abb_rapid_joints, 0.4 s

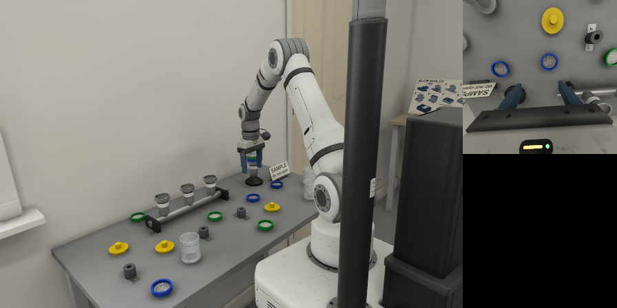R joints 17 36 93 0 51 -25, 610 -166 124, 0 0 -100, -15 99 0, 75. Torso joints 476. Base. Camera -382 613 585, 78 -54 -30, -58 -81 -6
MoveAbsJ [16.8,35.5,93.3,-0.1,51.2,-25.2], vmax, fine, tool0;
g_MoveTo 75.3;
Set_torso [476.1];
Set_base [0.0,0.0,0.0];

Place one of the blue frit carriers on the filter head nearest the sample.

MoveAbsJ [25.6,41.7,86.3,-0.1,52.1,-34.0], vmax, fine, tool0;
Set_base [-0.1,0.0,0.0];
